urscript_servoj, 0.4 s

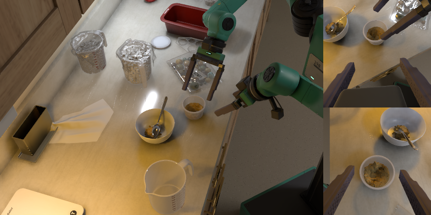R joints 71 116 -92 127 -70 32 -35, 388 -283 87, 58 34 -74, 50 -86 0, 80. L joints 117 19 -113 130 68 -38 58, 357 -156 137, 22 -56 -80, -93 -38 1, 80. Torso joints 796. Camera 812 473 990, -24 -62 -75, -90 44 -7
servoj([1.2418, 2.0275, -1.5988, 2.2083, -1.2271, 0.5621, -0.6164]) # right
rq_move(1) # right
servoj([2.0352, 0.3374, -1.9637, 2.2716, 1.1858, -0.6607, 1.0093]) # left
rq_move(0) # left
set_torso([0.796])

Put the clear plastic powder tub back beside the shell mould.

servoj([1.2108, 1.9741, -1.6487, 2.1743, -1.2540, 0.4868, -0.6265]) # right
rq_move(0) # right
servoj([2.0350, 0.3369, -1.9639, 2.2704, 1.1869, -0.6601, 1.0078]) # left
